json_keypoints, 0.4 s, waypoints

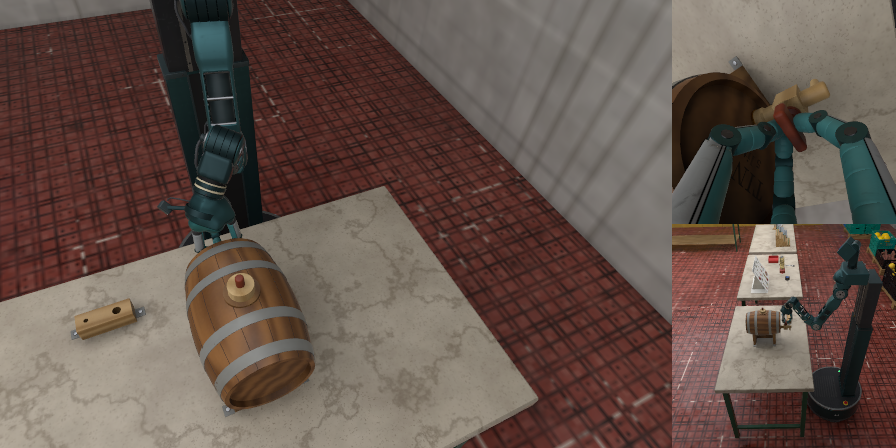R 476 -119 193, 12 3 -99, -52 86 -4, 6, tips 0 -7 150, 17 10 152, -6 4 149. Base. Camera 1112 -175 1015, -57 30 -76, 40 92 6
{"arm": {"points": [461.3, -122.1, 312.2, 482.6, -129.7, 193.6, 469.1, -107.4, 192.7], "thumb": [0.0, -7.2, 149.8], "index": [16.9, 9.7, 152.0], "middle": [-6.3, 3.6, 149.2]}, "base": [0.0, 0.0, 0.000]}

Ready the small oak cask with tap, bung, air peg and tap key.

{"arm": {"points": [463.2, -122.0, 303.2, 483.5, -127.0, 184.6, 473.2, -109.9, 183.8], "thumb": [0.0, 2.7, 143.7], "index": [-5.1, -2.2, 139.3], "middle": [7.5, -4.3, 139.3]}}
